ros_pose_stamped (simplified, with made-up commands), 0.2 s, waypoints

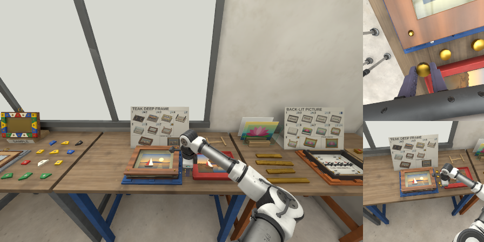R 708 -28 51, -1 0 -100, 100 -6 -1, 26. Base. Camera 260 1 629, 86 1 -51, 1 -100 0
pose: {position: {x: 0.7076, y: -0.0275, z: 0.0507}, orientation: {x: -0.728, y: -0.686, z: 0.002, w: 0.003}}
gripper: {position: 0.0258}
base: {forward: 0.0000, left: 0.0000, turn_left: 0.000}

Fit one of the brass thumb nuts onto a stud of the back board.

pose: {position: {x: 0.7085, y: -0.0255, z: 0.0847}, orientation: {x: -0.541, y: -0.841, z: 0.003, w: 0.002}}
gripper: {position: 0.0209}
base: {forward: 0.0000, left: -0.0002, turn_left: 0.000}
